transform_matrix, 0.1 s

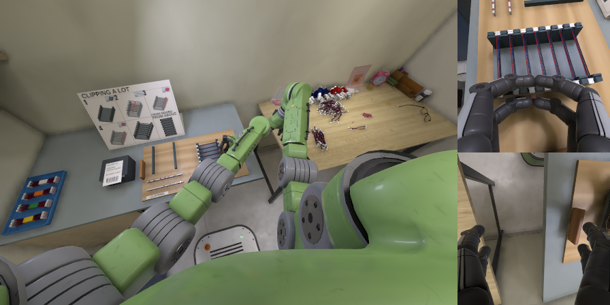R 508 -332 106, 0 25 -97, 0 97 25, 126, tips 18 -79 144, 18 79 144, -18 78 144, -18 -78 144. L 492 -85 58, 11 64 -76, 99 -16 0, 0, tips 18 8 130, 18 -6 129, -18 -9 131, -18 9 131. Base. Camera 101 -20 719, 51 -13 -85, -25 -97 0
right matrix: -1.000 -0.004 -0.001 0.508 -0.004 0.969 0.248 -0.332 0.000 0.248 -0.969 0.106; gripper: 0.126; thumb: 0.018 -0.079 0.144; index: 0.018 0.079 0.144; middle: -0.018 0.078 0.144; ring: -0.018 -0.078 0.144
left matrix: 0.126 0.986 0.105 0.492 0.753 -0.165 0.637 -0.085 0.646 -0.001 -0.764 0.058; gripper: 0.000; thumb: 0.018 0.008 0.130; index: 0.018 -0.006 0.129; middle: -0.018 -0.009 0.131; ring: -0.018 0.009 0.131
base: 0.000 0.000 0.000

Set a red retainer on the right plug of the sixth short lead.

right thumb: 0.018 -0.078 0.145; index: 0.018 0.078 0.145
left matrix: 0.126 0.986 0.105 0.492 0.753 -0.164 0.638 -0.084 0.646 -0.002 -0.763 0.058; thumb: 0.018 0.006 0.129; index: 0.018 -0.005 0.129; middle: -0.018 -0.006 0.129; ring: -0.018 0.005 0.128
